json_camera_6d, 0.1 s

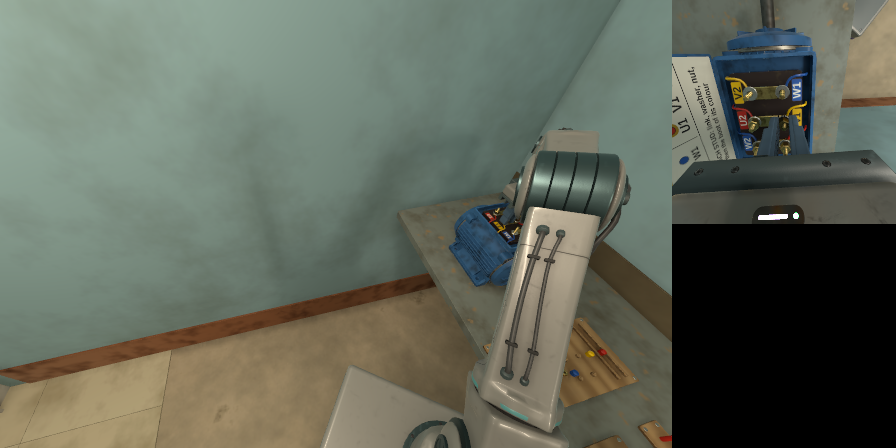R 498 -15 757, 0 69 73, -96 20 -19, 12. Base. Camera 748, 0 -69 -73
{"arm": {"position": [0.498, -0.015, 0.757], "rotation": [0.278, 0.699, -0.659, -0.961, 0.202, -0.191], "gripper": 0.012}, "base": [0.000, 0.000, 0.000]}

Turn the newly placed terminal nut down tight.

{"arm": {"position": [0.498, -0.014, 0.757], "rotation": [-0.273, 0.699, -0.661, -0.962, -0.195, 0.192], "gripper": 0.000}, "base": [0.000, 0.000, 0.000]}
